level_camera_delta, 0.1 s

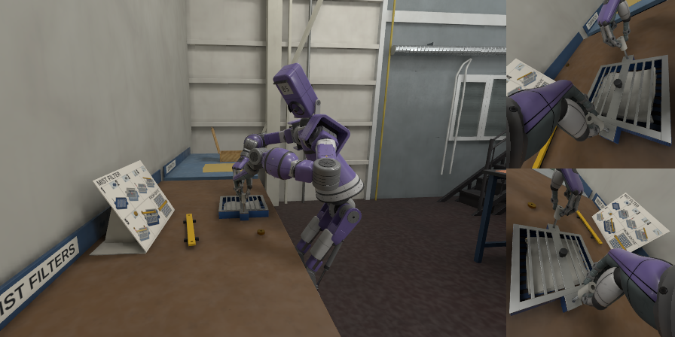R -69 349 1385, 0 100 0, -64 0 -77, 15, tips 14 30 124, 24 59 125, 6 60 125, -10 43 56. L -44 349 1119, 0 100 0, 77 0 -64, 14, tips 15 -30 124, 23 -59 126, 6 -58 125, -10 -43 55. Base. Camera 465, 0 19 98, 100 0 0

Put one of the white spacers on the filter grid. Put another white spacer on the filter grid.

R500503500500500500486t501510497i499496498m500495498r500499501 L500503500500500500487t501485495i498509497m500506497r500500500
